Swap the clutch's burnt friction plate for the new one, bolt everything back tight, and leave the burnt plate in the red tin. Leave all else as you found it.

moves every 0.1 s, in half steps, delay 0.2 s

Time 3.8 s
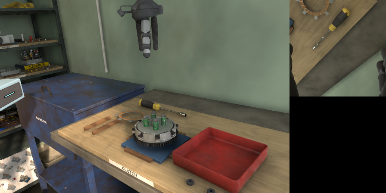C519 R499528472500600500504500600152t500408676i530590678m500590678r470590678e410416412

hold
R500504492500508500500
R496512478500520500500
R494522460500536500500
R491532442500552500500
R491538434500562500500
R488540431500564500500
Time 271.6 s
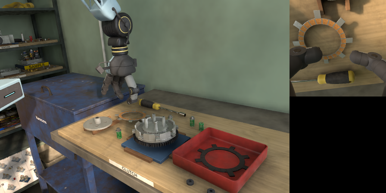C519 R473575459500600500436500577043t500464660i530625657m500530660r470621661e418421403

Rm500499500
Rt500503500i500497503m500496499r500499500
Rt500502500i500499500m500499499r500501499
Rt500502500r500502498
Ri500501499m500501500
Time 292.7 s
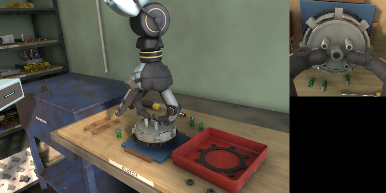C519 R502570401499600500424499565031t500472657i530620661m500526660r470623659e417428370

R512460505500518500500t500502500i500505495m500498500r500503497
R524470510500540500500t500503500i500504497m500496499r500503497
R534488517500560500500t500500501i500503497m500501501r500506495
R541504519500572500500t500500501r500503497
R545512520500578500500i500501499r500505496
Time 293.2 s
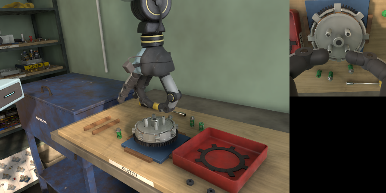C519 R505561402499600501438499578024t500475657i530623658m500522659r470620661e416426373

R547514519500578500500r500504496
R547514519499578498500
R547516517498578499500
R545516520498578499500r500504496
R544516521499578498500r500503497
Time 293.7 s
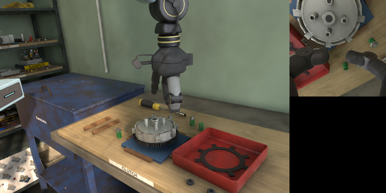C519 R517564407500600501503499600025t500474658i530624657m500523660r470622660e425430384

R545514520499580498500
R545516518500580500500
R547518519500578500500
R545518520499578498500r500503497
R544522521498576499500
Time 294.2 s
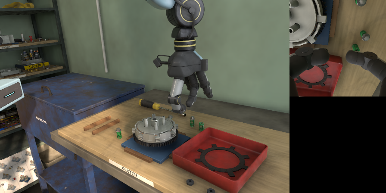C519 R528569412500600501568500573025t500474658i530624657m500523660r470621660e434437396

R541530519498572499500
R533540513500558500500r500503497
R523540508499540498500
R511526503499518498500r500503497
Rr500503497
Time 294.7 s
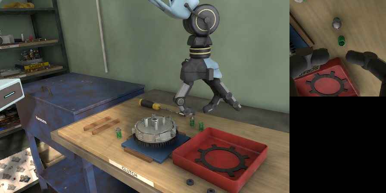C519 R539576417499600500598501520025t500474658i530624657m500523660r470619662e442446406

Rr500506494
R498500499500500500500
R500500500
hold
hold
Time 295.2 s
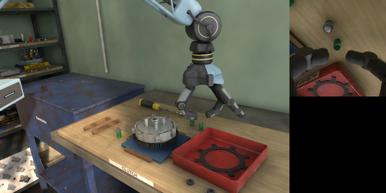C519 R539579417500600500599500515025t500474658i530624657m500523660r470618662e443447407

hold
R498504501
R498510501
R500522500
R500534500
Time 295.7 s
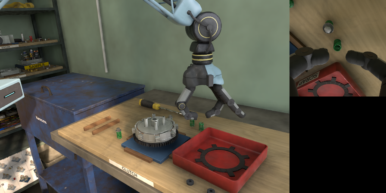C519 R539579417500600500599500515025t500474658i530624657m500523660r470619662e443447407

R500534500
R500528500
R500518500
R500516500
hold
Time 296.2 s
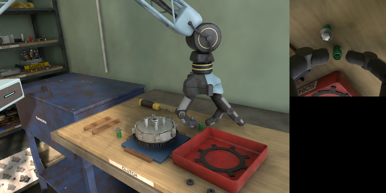C519 R539587417500600500599500515025t500474658i530624657m500523660r470619662e446451407

hold
hold
R499500498t500504500m500497501
Rt500505500m500495501
Rt500505500m500495500
Rt500504500m500494500
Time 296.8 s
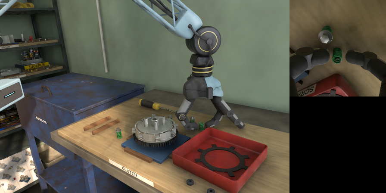C519 R540588417500600500599500515021t500477658i530624657m500521661r470619662e446452407

Rt500503500m500494500
Rt500503500m500495500
Rt500500499m500498499
Ri500495504m500498497r500503498
Ri500493506r500501499
Rt500503499i500492506m500496499r500499501
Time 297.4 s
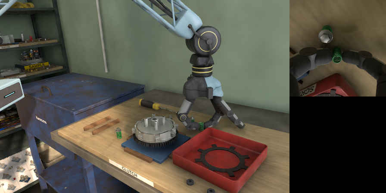C519 R540588417500600500599500515013t500479658i530624657m500516661r470619662e446452407

Ri500493505
Ri500493505r500496503
Rm500496498r500498502
R500498500
R500494500t500502499i500498502r500498501
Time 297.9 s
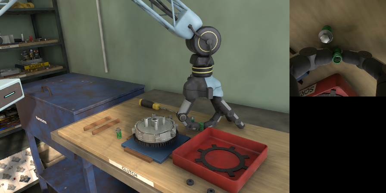C519 R540588417500600500599500515012t500480658i530613666m500515661r470617664e446452407

R500488500
R500482500
R498474499502496499500r500496502
R493464496502490499500
R481450491500476500500
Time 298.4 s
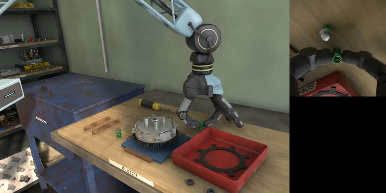C519 R540585417500600500599500516012t500480658i530611668m500515660r470614665e445450407

R464438484500454500500
R451440477500436500500
R448450472500428500500
R446464472501426502500
R446470472499426502500
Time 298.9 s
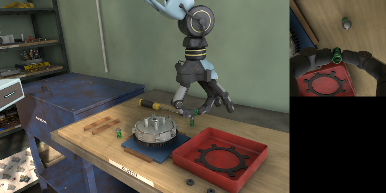C519 R532572413501600500586499551012t500480658i530611668m500515660r470610667e435437399

R445472470501426502500
R446476472501426502500
R446482472501428502500
R446488474501428502500e463478451
R453494476501438502500e469484457
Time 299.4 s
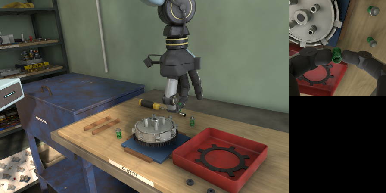C519 R518565406501600500536500593012t500480658i530611668m500515660r470610667e423428387

R465500481501452502500e478490469
R478504490500470500500e489496483
Re495498491
hold
hold
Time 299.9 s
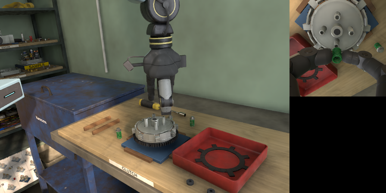C519 R508564402500600500492500600012t500480658i530611668m500515660r470610667e418425380

hold
hold
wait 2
R500506500
R500510500498500501500
R500512500
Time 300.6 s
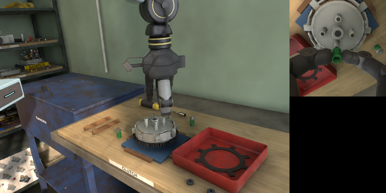C519 R508564401500600500493500600012t500480658i530611668m500515660r470610667e418425379

R501510502
R498508501
R500508500
R500508500
R500508500
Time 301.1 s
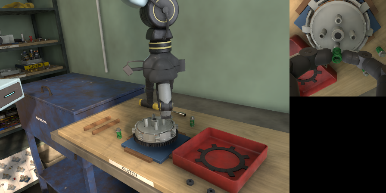C519 R508567401500600500493500600012t500480658i530611668m500515660r470610667e420426380

hold
hold
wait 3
R500506500
R500512500
R501518502
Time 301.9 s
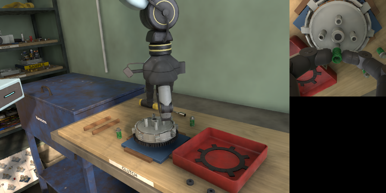C519 R508568401500600500493500600012t500480658i530611668m500515660r470610667e420427380

R501520502
R500516500
R499512498
hold
hold
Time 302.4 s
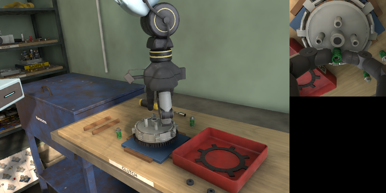C519 R508573402500600500493500600012t500480658i530611668m500515660r470610667e423429380

hold
Rt500501500m500497499
Rm500499500
Rt500499500m500501500
hold
Rt500499500
Rt500498500m500501500
Rt500496500m500503500
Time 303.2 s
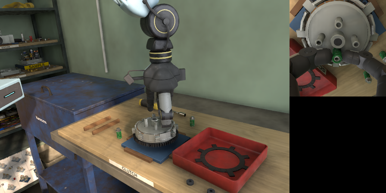C519 R508573401500600500493500600014t500479658i530611668m500517661r470610667e423429380

Rt500493499i500504497m500508499r500505497
Rt500495499i500509493m500506499r500509494
Rt500498500i500511492r500510493
Ri500509493r500508493
Rt500501500i500506495r500506495
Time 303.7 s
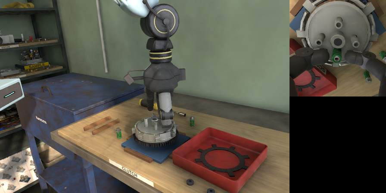C519 R508573401500600500493500600026t500473657i530616664m500523660r470617663e423429380

Rt500501500
hold
Ri500502498
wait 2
R500494500i500503497
R500488500
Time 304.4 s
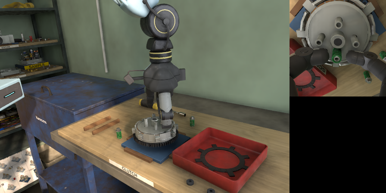C519 R508573401500600500493500600026t500474658i530622659m500523660r470624657e423429380

R500480500
R500474500t500502500i500502498m500498500
R501466502t500505500m500496500
R504462505t500502500i500501499m500497499r500498502
R520470519i500503497m500499500r500501500
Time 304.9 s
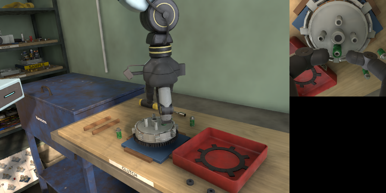C519 R508567401500600500493500600023t500476658i530622660m500522660r470624657e420427380

R540484538500504500500t500499500
R559512558501506502500t500500499i500502498m500498499r500499501
R572536568500508500500t500501500i500504496m500499500r500499500
R578548573500508500500i500504496r500500499
R576546574499508498500t500502500i500502498m500498500r500499501
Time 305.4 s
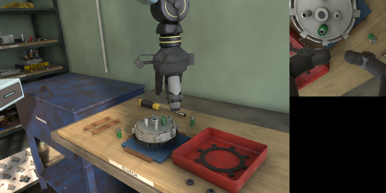C519 R519566412499600500497500600019t500477657i530620661m500520659r470623659e428432385

R561536559499508498500t500500501i500504496m500501500r500504496
R544526543t500501499i500503497m500498499r500503497
R523514522t500501500i500506495m500500501r500504496
Ri500505496m500498500r500503497
Rt500501500i500502498m500498500r500501499
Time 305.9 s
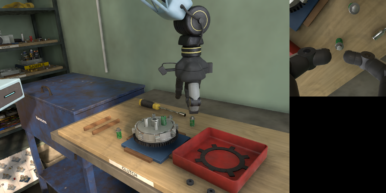C519 R533575426499600500502500600017t500478657i530619662m500519659r470619662e441445394

Ri500503497m500501500r500505496
hold
Rr500505496
Rr500504496
hold
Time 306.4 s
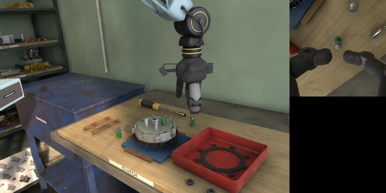C519 R533575426500600500502500600017t500479657i530624657m500519660r470622659e441445394

R500502500500502500500
R502512499500504500500
R504522501500508500500
R502526501
R501524502
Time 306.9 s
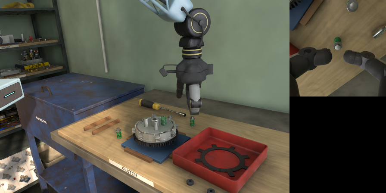C519 R534577426500600500505500600017t500479657i530625657m500519660r470625657e442446394

R498520501
R499516498
R499508498
hold
hold
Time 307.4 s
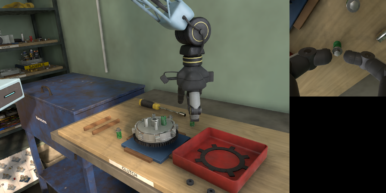C519 R534582426500600500506500600017t500479657i530625657m500519660r470625657e443448394

Rt500503500m500497500
Rt500505500m500495500
hold
Rt500504500m500495500
Rt500503500m500495500
Rt500503500m500495500
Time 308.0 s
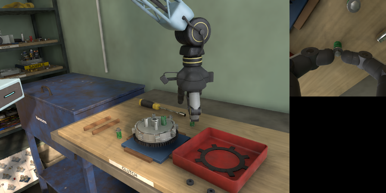C519 R534582426500600500506500600008t500483657i530625657m500515660r470625657e443448394

Rt500503500m500495500
Rt500499500m500499500
Rt500501499i500497502m500497498r500497502
Rt500502498i500493506m500496497r500493506
Ri500493506r500493506
Rt500503498i500492506m500496498r500492506
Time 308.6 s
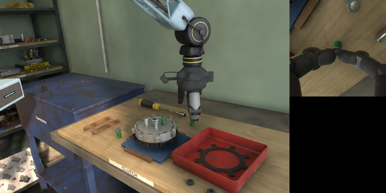C519 R534582426500600500506500600003t500484658i530623658m500511660r470623658e443448394

Ri500492506r500492506
Ri500492506r500492506
Ri500492505r500492505
R500496500i500492505r500492505
R500490500i500493504r500492505
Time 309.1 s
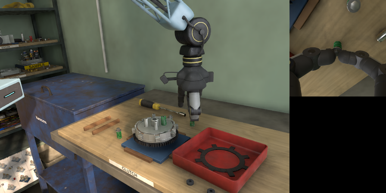C519 R534582426500600500506500600003t500485658i530611667m500511660r470611667e443448394

R500480500i500493504r500493504
R500472500
R494464495
R486456489500498500500
R471454473500496500500
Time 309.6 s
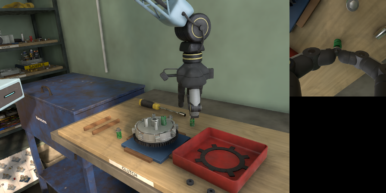C519 R534577426500600500506500600003t500485658i530601673m500511660r470601673e441445394

R453458455501494502500
R441462440501492502500
R433462436500490500500
R431464437500490500500
R434470438501490502500
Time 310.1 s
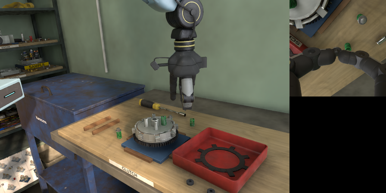C519 R523567416500600500501500600003t500485658i530601674m500511660r470601673e429433387

R444482445501492502500
R457494459501494502500
R472500475
hold
R497500497
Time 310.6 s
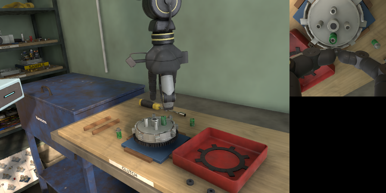C519 R509562402500600500493500600003t500485658i530601674m500511660r470601673e417424381

hold
hold
hold
R501506502
R501512502498498501500
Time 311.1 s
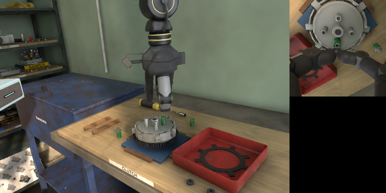C519 R508562401500600500493500600003t500485658i530601674m500511660r470601673e417424380

R500514500
R500510500
R498506501
R498506501
R500506500
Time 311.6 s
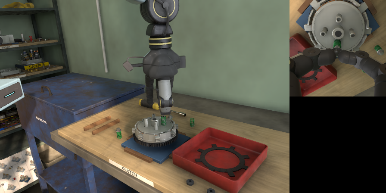C519 R508564401499600499492501600003t500485658i530601674m500511660r470601673e419425381

R500506500
hold
hold
R500496500
R500490500
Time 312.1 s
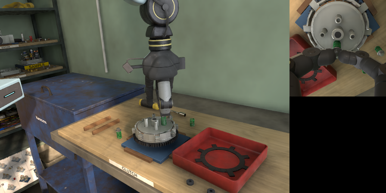C519 R508565402500600499492501600003t500485657i530601674m500511660r470601673e419426381

R500482500
R500480500
hold
hold
R500500500
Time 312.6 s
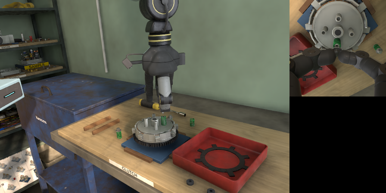C519 R508562402500600499492501600003t500485657i530601674m500511660r470601673e417424381

hold
hold
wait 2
R500506500
R500512500502500499500
R500514500
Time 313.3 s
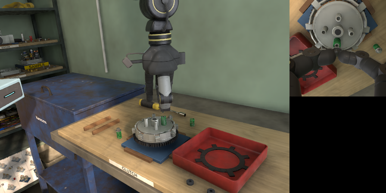C519 R508562402500600499492501600003t500485657i530601674m500511660r470601673e418424381

R500510500
R500508500
R500506500
R499506498
R500506500
